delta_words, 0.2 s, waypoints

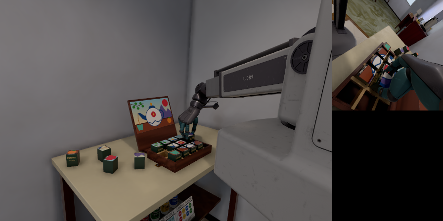R 119 306 838, -2 99 14, -70 9 -70, 37, tips 16 16 122, 24 68 123, 6 68 123, -8 29 64, -17 31 56. Base. Camera 390, 1 22 98, 100 -4 0

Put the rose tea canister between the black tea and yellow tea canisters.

R down 3 near 2 tipaway 0 close 15t500512498i499492498m500494498r500500499l500500501 B500500500
